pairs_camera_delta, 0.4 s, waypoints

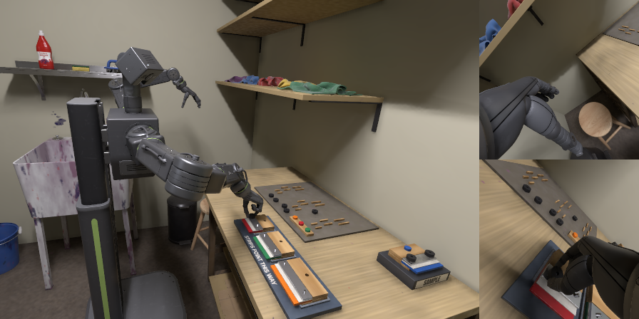R 47 211 984, -6 95 31, 93 -7 37, 10, tips 12 23 105, 13 55 105, 5 37 59, -8 35 53, -18 33 48. L -287 -314 1506, -6 95 31, -92 7 -39, 81, tips 13 10 103, 18 -89 104, 3 -90 105, -11 -90 102, -24 -88 86. Base. Camera 559, 6 -95 -31

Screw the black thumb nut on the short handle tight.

R: position x=+0 y=+0 z=+0 grip=+7 thumb thumb_x=-1 thumb_y=-4 thumb_z=+0 index index_x=+1 index_y=+5 index_z=+0 middle middle_x=+0 middle_y=+0 middle_z=+0 little little_x=+0 little_y=+0 little_z=+0 | L: position x=+0 y=+0 z=+0
